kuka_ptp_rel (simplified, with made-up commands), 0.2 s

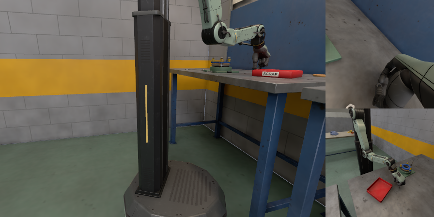R joints -46 11 92 3 -67 -5, 462 434 880, 0 0 -100, 64 77 0, 3, tips 21 39 129, 25 70 131, 8 54 76, -14 52 68. Torso joints 746. Base. Camera 141 -896 942, -23 94 -26, 97 24 1

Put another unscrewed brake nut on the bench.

PTP_REL {A1 -0.03, A2 -0.28, A3 -1.71, A4 -0.76, A5 2.10, A6 1.21}
GRIP(0.0)
SET_thumb({thumb_x 1.1, thumb_y 0.5, thumb_z -0.8})
